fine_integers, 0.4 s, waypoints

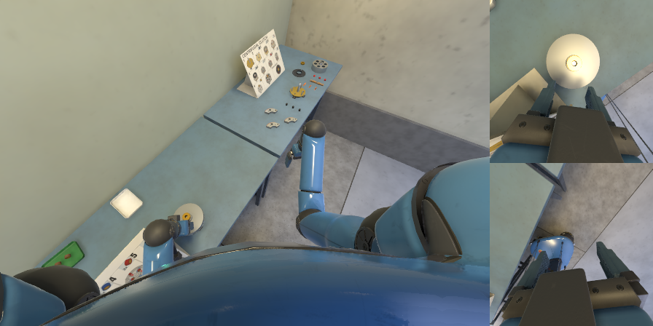R 474 -324 179, 0 0 -100, 0 -100 0, 94. L 279 209 147, 26 -1 -97, -2 -100 0, 60. Base. Camera 96 -11 895, 50 -8 -86, -17 -99 0
47421,-32375,17938,31409,0,45,9400,27885,20928,14737,31112,-375,4144,5963,0,0,0

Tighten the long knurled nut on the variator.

47472,-32362,17912,31407,0,41,9400,28966,19815,15797,31175,-453,3649,7963,2,8,-3
